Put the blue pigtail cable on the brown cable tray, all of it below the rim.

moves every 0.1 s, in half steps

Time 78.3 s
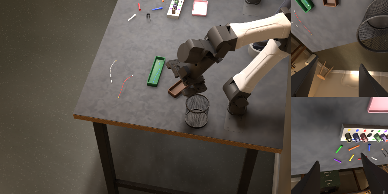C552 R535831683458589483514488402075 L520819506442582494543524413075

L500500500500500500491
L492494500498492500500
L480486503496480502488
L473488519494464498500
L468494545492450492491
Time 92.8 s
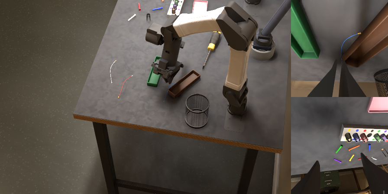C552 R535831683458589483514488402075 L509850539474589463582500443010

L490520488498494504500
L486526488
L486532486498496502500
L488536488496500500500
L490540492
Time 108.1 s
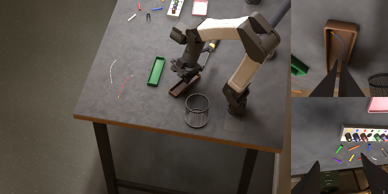C552 R535831683458589483514488402075 L525851543462589475560504420008

L514408502498494504540
L528404507496494502540
L540408511492496500540
L542422511492496500537
L540442507492496500500
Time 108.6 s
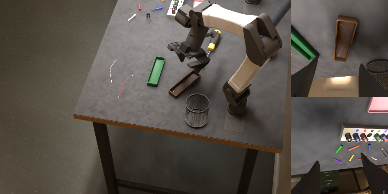C552 R535831683458589483514488402075 L528838548460589477559506420075

L530464497
hold
hold
L502488492496496502500
hold
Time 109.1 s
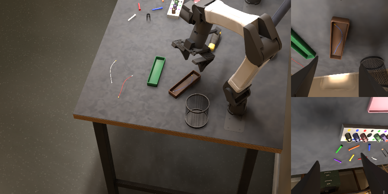C552 R535831683458589483514488402075 L532835547462589474560503420075

hold
hold
hold
hold
hold
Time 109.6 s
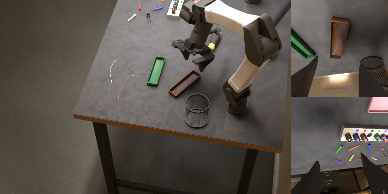C552 R535831683458589483514488402075 L532835547462589474560502420075

hold
hold
hold
hold
hold
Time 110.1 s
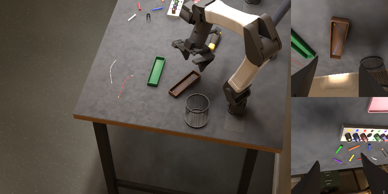C552 R535831683458589483514488402075 L532835547462589474560502420075

done
